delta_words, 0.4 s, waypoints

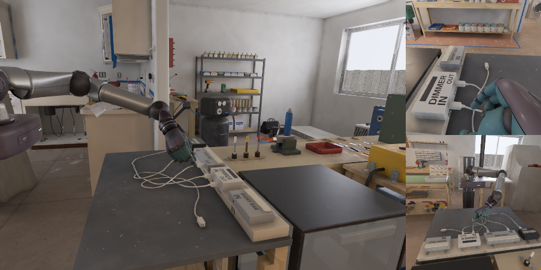R -24 308 838, 58 82 3, 5 0 -100, 23, tips 15 21 125, 15 73 126, 7 44 75, -10 40 66, -21 39 59. Base. Camera 394, 1 25 97, 100 -3 0

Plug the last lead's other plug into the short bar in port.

R right 15 up 8 near 121 cw 35 close 1t500499500i500501500m500500500r500500500l501500499 B500500500
